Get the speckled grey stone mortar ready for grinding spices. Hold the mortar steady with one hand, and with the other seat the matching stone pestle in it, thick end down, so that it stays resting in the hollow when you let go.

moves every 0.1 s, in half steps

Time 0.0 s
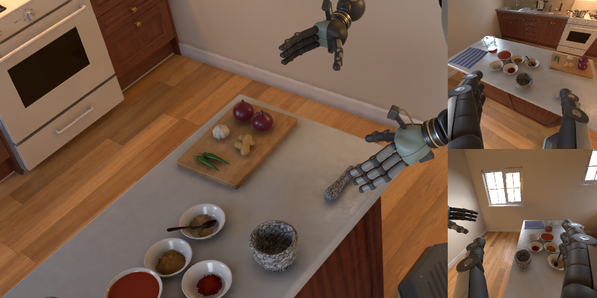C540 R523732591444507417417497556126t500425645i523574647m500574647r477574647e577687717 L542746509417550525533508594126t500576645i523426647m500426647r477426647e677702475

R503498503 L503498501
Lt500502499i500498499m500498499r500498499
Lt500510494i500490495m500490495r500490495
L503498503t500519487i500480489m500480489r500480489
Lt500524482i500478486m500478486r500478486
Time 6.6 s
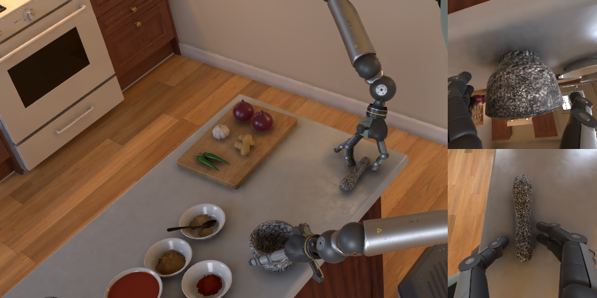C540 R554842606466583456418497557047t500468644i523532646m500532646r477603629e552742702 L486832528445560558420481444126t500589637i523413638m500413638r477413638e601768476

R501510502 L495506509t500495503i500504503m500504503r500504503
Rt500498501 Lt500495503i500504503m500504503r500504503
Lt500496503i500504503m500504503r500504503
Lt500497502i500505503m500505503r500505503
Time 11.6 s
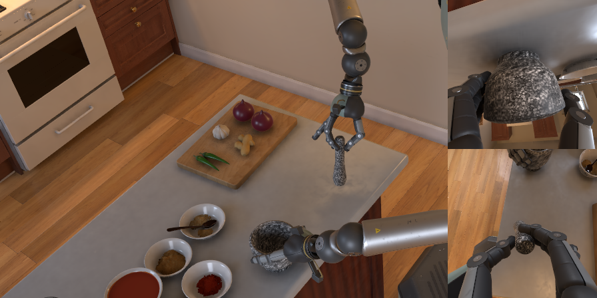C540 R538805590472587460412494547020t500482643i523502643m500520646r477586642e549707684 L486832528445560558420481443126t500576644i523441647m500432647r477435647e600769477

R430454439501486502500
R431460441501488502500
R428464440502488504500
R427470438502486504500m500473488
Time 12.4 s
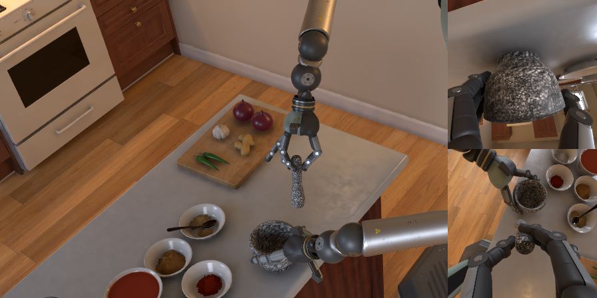C540 R505791559479588457404490527020t500482643i523503643m500520646r477586642e547705658 L486832528445560558420481443126t500576644i523441647m500432647r477435647e600769477

R478492485i500501501m500472487e503496468
R495492498e501500487
Re500500496
hold
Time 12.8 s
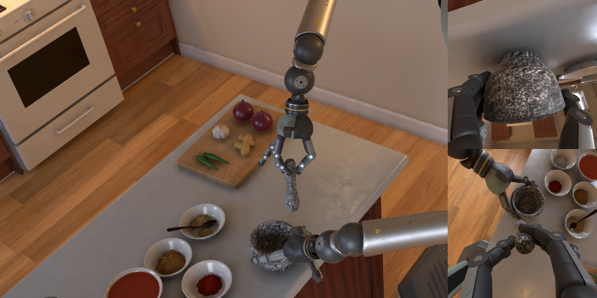C540 R502791557479588457404489526020t500482643i523503643m500520646r477586642e548704655 L486832528445560558420481443126t500576644i523441647m500432647r477435647e600769477

hold
hold
hold
hold
R504496505i500502501m500471486
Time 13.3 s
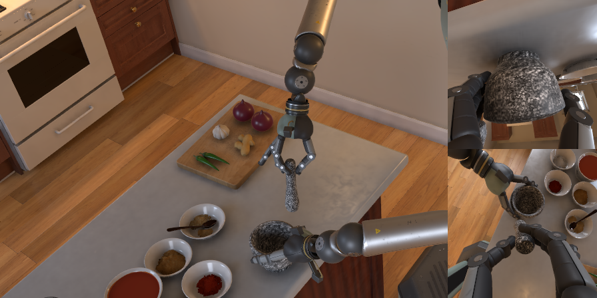C540 R502791557479588457404489526020t500482643i523503644m500520646r477586642e548704655 L486832528445560558420481443126t500576644i523441647m500432647r477435647e600769477

hold
hold
hold
R485496485496500500500
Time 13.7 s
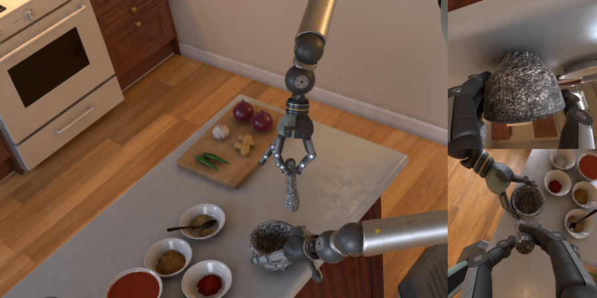C540 R502791557478588457404489526020t500482643i523504644m500520646r477586642e548704655 L486832528445560558420481443126t500576644i523441647m500432647r477435647e600769477

R465494465491498500500e499516463
R447496449487498501500e501522443
R439500439484498503500e502532434
R452524451486498502500e501542443
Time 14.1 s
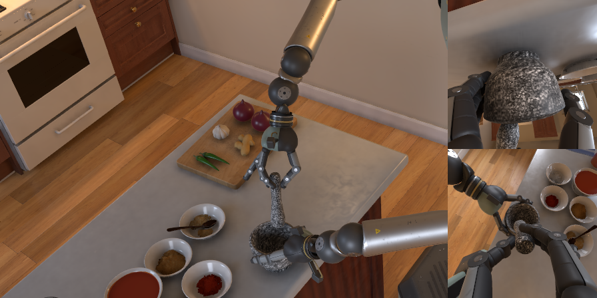C540 R492791545479584450404492526020t500482643i523504644m500520646r477586642e548708645 L486832528445560558420481443126t500576644i523441647m500432647r477435647e600768477

R471550473489500500500
R489564494
R497564503
R503554507t500517493i500501501m500470485
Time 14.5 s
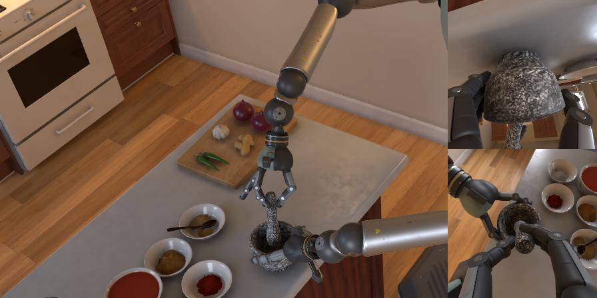C540 R487805542480582446404493526020t500482643i523504644m500520646r477586642e547718639 L486832528445560558420481443126t500576644i523441647m500432647r477435647e600769477

R506540508
R504528509
R503518507
R502506505
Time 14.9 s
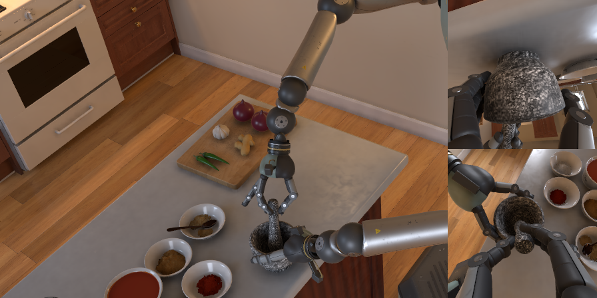C540 R487811542479582446404493526020t500482644i523504645m500520646r477586642e547723639 L486832528445560558420481443126t500576644i523441647m500432647r477435647e600769477

hold
hold
hold
R503496503t500509497m500484494
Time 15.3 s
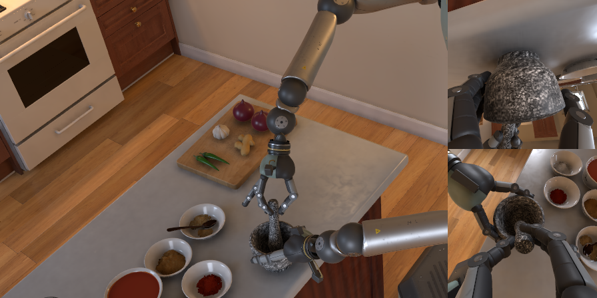C540 R487812542480582446404493526020t500482644i523505645m500520646r477586642e547723639 L486832528445560558420481443126t500576644i523441647m500432647r477435647e600769477

Rt500501500m500499500
Rt500499500m500501500
Ri500501500
Rt500499500i500502500m500500499
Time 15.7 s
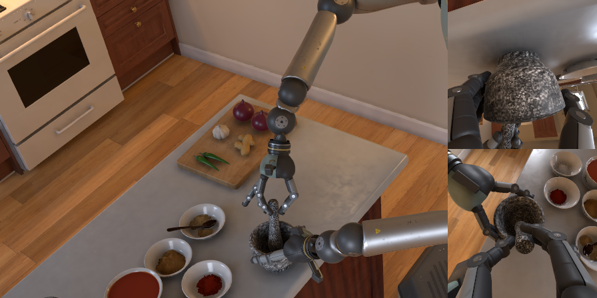C540 R487812542479581446404493526025t500480644i523505645m500522647r477586642e547723639 L486832528445560558420481443126t500576644i523441647m500432647r477435647e600769477

Rt500499500
Rt500495500i500506500m500504500r500501499
Rt500489500i500514501m500509500r500509494
Rt500486500i500520501m500512500r500510493
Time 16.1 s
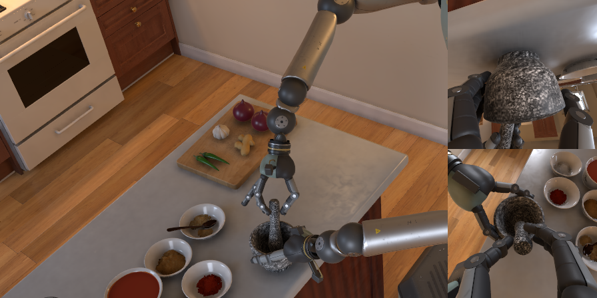C540 R487811542479581446404493526036t500474644i523514646m500528646r477590639e547723639 L486832528445560558420481443126t500576644i523441647m500432647r477435647e600769477

Rt500490500i500519501m500508500r500510493
Rt500495500m500502500r500507494
Rt500500501r500507494
Rm500497500
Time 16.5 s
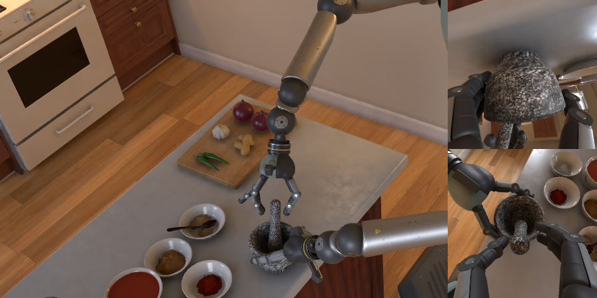C540 R487812542479581446404493526048t500467644i523529646m500533646r477597634e547723639 L485832527445560558420481443126t500576644i523441647m500432647r477435647e600769477

Rr500506495
Rr500503498
Rr500504496
hold
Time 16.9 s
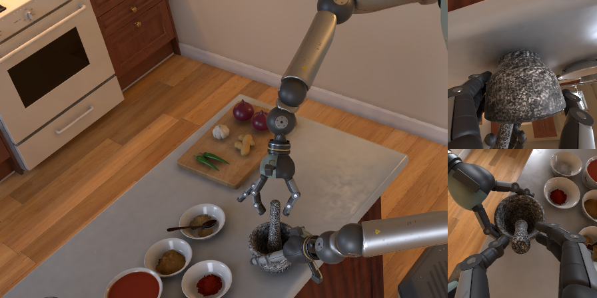C540 R487812542479581446404493526045t500468645i523530646m500531646r477601631e547723640 L485832527444560558420481443126t500577643i523442647m500433647r477436647e600769477

hold
hold
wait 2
R506490508t500497500i500504500m500503500 Lt500496502i500501501m500502501r500502501
R508480514t500493500i500507500m500507500 Lt500499500i500499500m500499500r500499500
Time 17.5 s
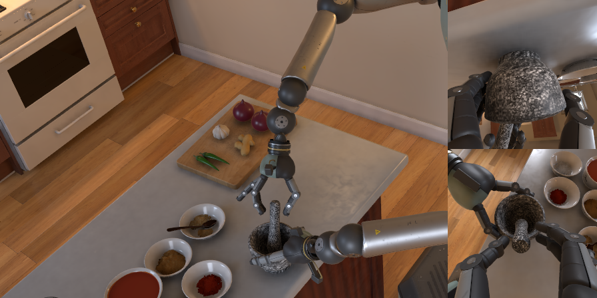C540 R488812542480581446404493526045t500468645i523530646m500531646r477602629e546722640 L485832527444560558420481443126t500577643i523442647m500433647r477436647e600769477

R510464522t500490500i500510500m500510500 Lt500501500
R513448529t500488500i500511500m500511500 Li500499500m500499500r500499500
R516436537t500487500i500512500m500512500 Lt500500501i500498500m500498500r500498500
R519430538 L507496506r500498500
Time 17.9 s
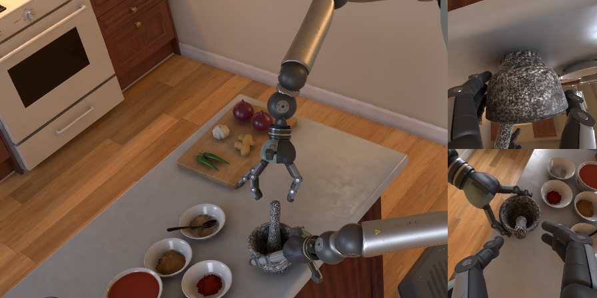C540 R490801548479581446404493526069t500456645i523543647m500543646r477602629e546713648 L485832527444560558420481443126t500582641i523441647m500432647r477434647e600769477

R521420543m500505500 L512488501t500501500i500495500m500495500r500495500
R523414547 L519478494t500502499i500488500m500492498r500489498
R520424541 L532462477t500504497i500485497m500489495r500487496
R515446530 L540448463t500507494i500481493m500489493r500487494
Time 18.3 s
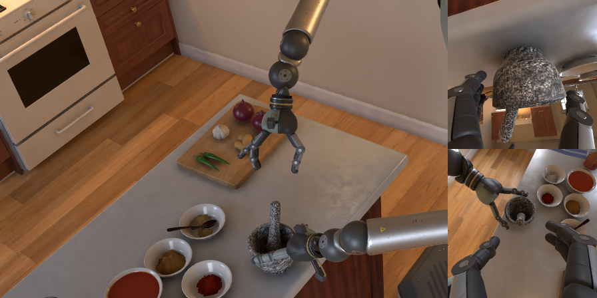C540 R493784557479581446404493526079t500451645i523547647m500547647r477602629e549701659 L489828525445560558420481443126t500585640i523429647m500424645r477424645e604766473

R509472516 L541442454t500509493i500483491m500488492r500488493
R502490504 L538444446t500510491i500484490m500488491r500488491
L532444434t500511491i500486491m500487492r500488492
R501500502 L527444427t500509492i500489493m500489494r500489493
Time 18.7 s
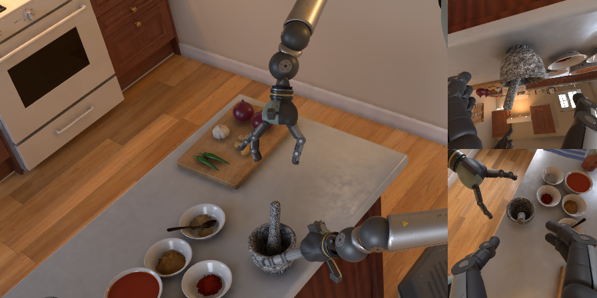C540 R494781559479581446404493526079t500451645i523547647m500547647r477602629e549699661 L497816512444560558420481443126t500594632i523410636m500410636r477410637e613757466

L522454436t500506495m500493496
L516466456t500502499
L509480476t500499501
hold
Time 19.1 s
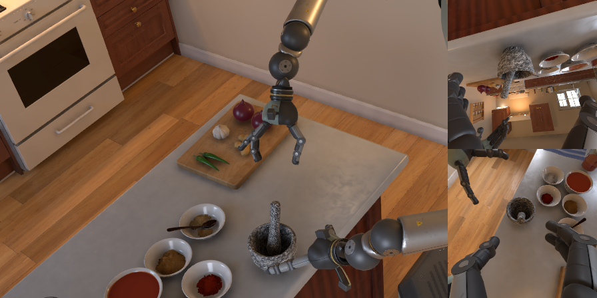C540 R494781559479581446404493526079t500451645i523547647m500547647r477602629e549699661 L500808501444560558420481443126t500600628i523404632m500403632r477403633e617751464

hold
hold
hold
hold
L504498505
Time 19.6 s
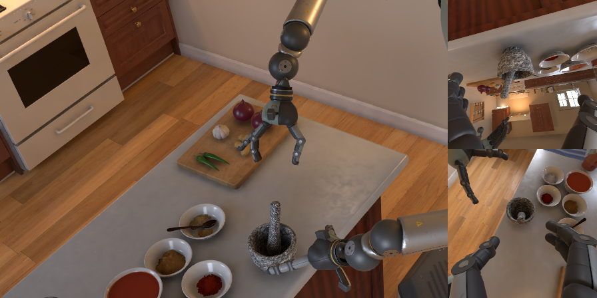C540 R494781559479582446404493526079t500451645i523547647m500547647r477602629e549699661 L500809501444560558420481443126t500598629i523404632m500403632r477403632e617751464

R503498501 L504498505
hold
hold
hold
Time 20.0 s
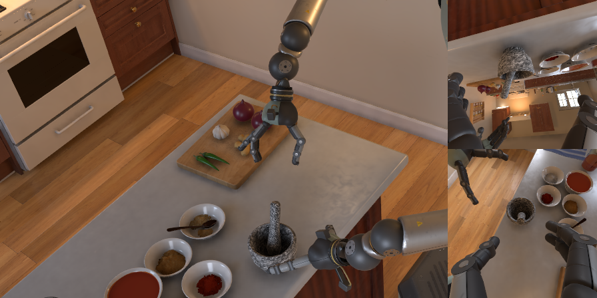C540 R494781559479582446404493526079t500451645i523547647m500547647r477602629e549699661 L500809501444560558420481443126t500598629i523404632m500403632r477403632e617751464

hold
hold
hold
hold
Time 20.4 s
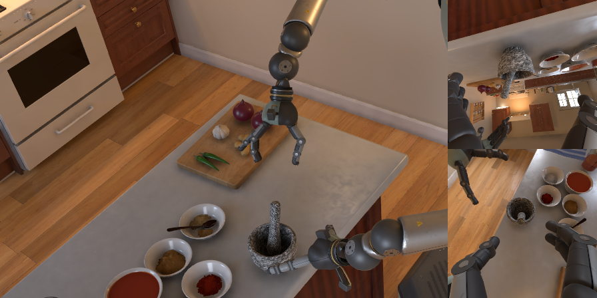C540 R494781559479582446404493526079t500451645i523547647m500547647r477602629e549699661 L500809501444560558420481443126t500598629i523404632m500403632r477403632e617751464

done
